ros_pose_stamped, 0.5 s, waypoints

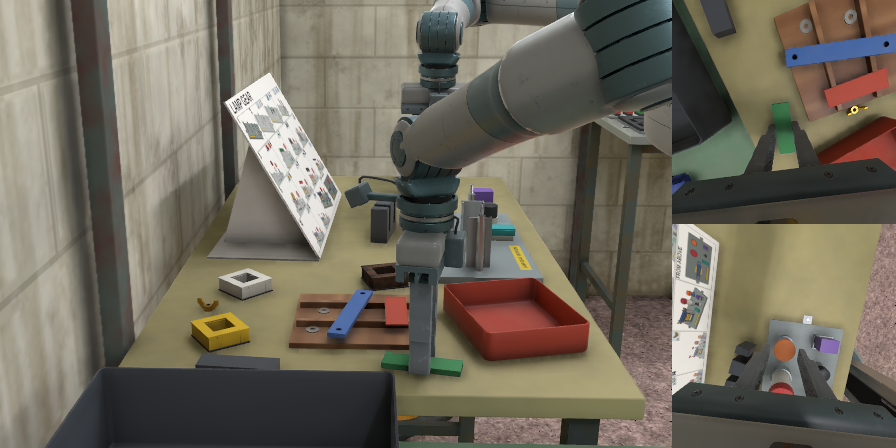R 437 -284 105, 0 -10 -99, -100 1 0, 51. L 494 299 15, 0 0 -100, -22 -98 0, 29. Base. Camera 562 1195 454, 4 -96 -29, -100 -4 0
right_pose: {position: {x: 0.4374, y: -0.2842, z: 0.1051}, orientation: {x: 0.703, y: -0.710, z: 0.035, w: 0.036}}
right_gripper: {position: 0.0507}
left_pose: {position: {x: 0.4939, y: 0.2989, z: 0.0150}, orientation: {x: 0.994, y: -0.109, z: 0.000, w: 0.001}}
left_gripper: {position: 0.0291}
base: {forward: 0.0000, left: 0.0000, turn_left: 0.000}

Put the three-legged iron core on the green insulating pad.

right_pose: {position: {x: 0.5058, y: -0.2415, z: 0.1251}, orientation: {x: 0.658, y: -0.753, z: 0.010, w: 0.012}}
right_gripper: {position: 0.0447}
left_pose: {position: {x: 0.4943, y: 0.2889, z: 0.0400}, orientation: {x: 0.991, y: -0.134, z: -0.001, w: 0.001}}
left_gripper: {position: 0.0251}
